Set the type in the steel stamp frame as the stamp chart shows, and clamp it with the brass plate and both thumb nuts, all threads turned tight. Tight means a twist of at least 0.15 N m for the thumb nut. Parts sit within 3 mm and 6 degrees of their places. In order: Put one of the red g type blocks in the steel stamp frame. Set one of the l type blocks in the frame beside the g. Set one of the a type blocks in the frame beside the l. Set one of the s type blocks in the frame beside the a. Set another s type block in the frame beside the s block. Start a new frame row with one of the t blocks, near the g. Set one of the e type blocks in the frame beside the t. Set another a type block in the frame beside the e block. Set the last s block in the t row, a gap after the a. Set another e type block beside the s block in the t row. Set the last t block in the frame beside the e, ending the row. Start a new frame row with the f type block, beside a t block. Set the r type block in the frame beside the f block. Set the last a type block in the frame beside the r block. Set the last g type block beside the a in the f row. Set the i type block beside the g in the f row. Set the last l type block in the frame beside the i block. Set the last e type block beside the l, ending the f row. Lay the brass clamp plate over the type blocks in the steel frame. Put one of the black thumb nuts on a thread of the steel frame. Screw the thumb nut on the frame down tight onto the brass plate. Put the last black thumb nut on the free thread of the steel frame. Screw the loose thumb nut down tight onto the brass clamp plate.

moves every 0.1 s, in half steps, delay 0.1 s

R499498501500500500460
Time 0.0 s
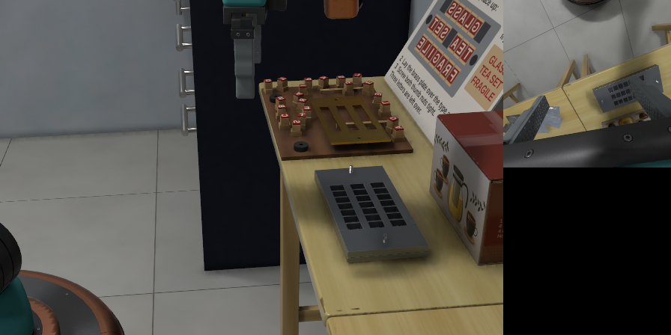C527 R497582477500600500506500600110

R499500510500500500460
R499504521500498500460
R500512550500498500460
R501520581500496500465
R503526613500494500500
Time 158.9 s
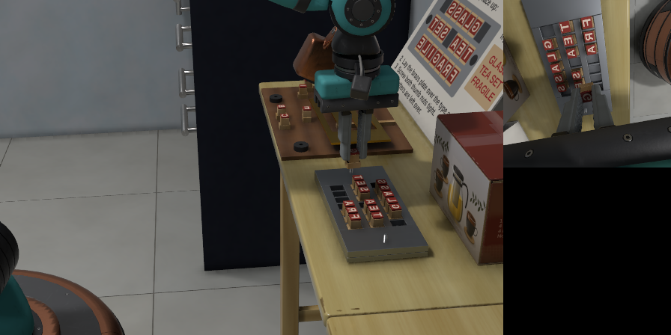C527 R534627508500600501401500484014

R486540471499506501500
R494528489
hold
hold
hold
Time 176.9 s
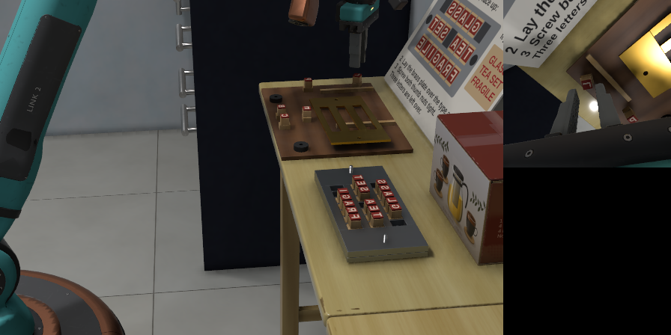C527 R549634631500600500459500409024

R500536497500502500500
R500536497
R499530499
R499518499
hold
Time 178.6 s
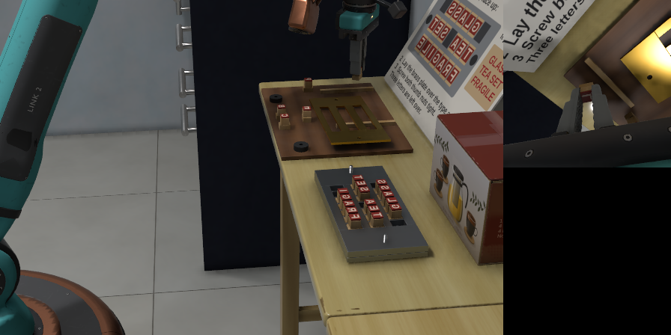C527 R549636630500600500458500409014

R485440406500522500500
R478458369500532500500
R473470345500536500500
R470478334500540500500
R471482330500542500500
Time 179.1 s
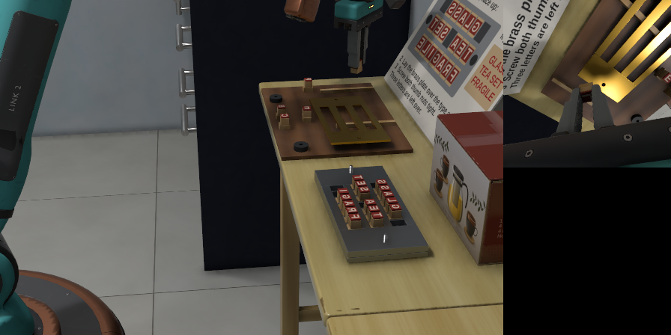C527 R546627608500600500442500419014

R470486328499542501500
R470490328499542501500
R468492327499542501500
R468494327497542500500
R471496327499542499500
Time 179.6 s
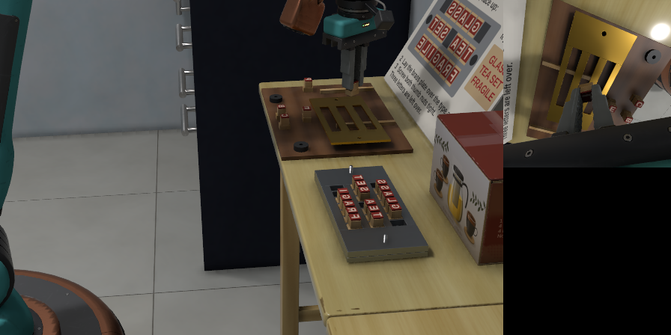C527 R540625574500600501421500439014

R471498327499542499500
R471500327500542500500
R471502327499542501500
R471504327497542500500
R471510332497542500500
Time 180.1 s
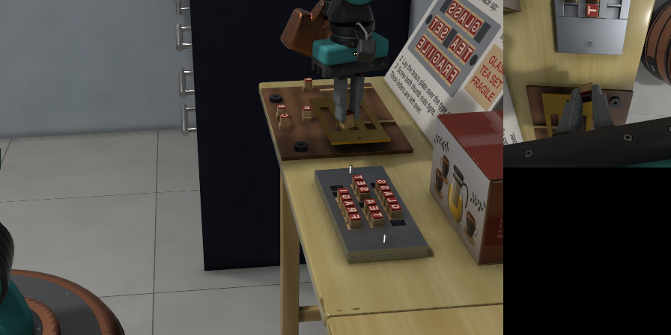C527 R535625540500600501407500464014

R473520351497538500500
R478532377499530499500
R485540417499520499500
R492540454
R497530480
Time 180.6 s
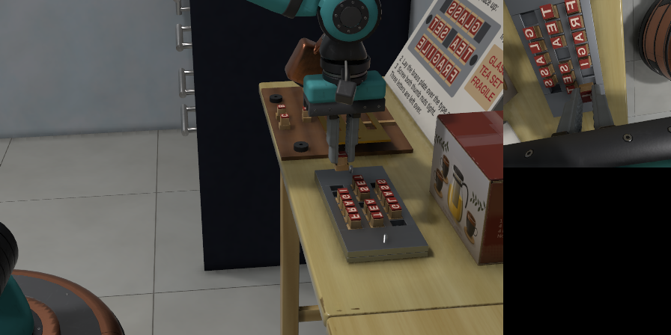C527 R530631514500600500401500486014

R498516493499502501500
hold
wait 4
R499498501
hold
hold
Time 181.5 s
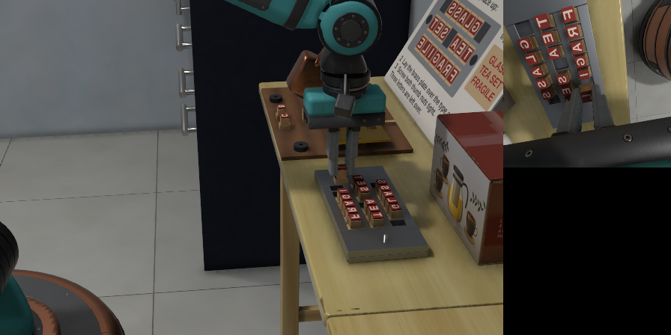C527 R530634512500600500401500487014

R497506503491500492500
R497514503484500485500
R496520504480500481500
R497522503481500482500
R499520501
